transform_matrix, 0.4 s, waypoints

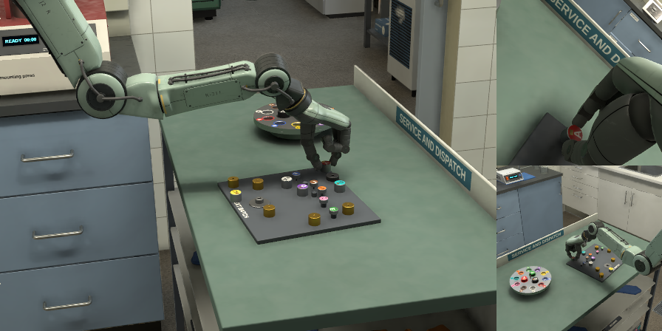R 707 -83 921, 6 0 -100, 99 11 6, 8, tips 20 37 148, 21 74 150, 8 53 85, -13 49 76. Base. Camera 75 -1654 1640, 25 88 -39, 96 -29 -3
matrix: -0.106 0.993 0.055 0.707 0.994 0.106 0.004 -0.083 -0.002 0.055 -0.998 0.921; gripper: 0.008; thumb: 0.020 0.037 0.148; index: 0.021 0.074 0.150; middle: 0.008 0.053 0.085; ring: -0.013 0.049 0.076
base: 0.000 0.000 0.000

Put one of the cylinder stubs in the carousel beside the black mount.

matrix: -0.166 0.985 0.052 0.701 0.986 0.166 0.014 -0.039 0.005 0.054 -0.999 0.976; gripper: 0.000; thumb: 0.021 0.049 0.145; index: 0.023 0.063 0.147; middle: 0.008 0.053 0.078; ring: -0.013 0.050 0.070
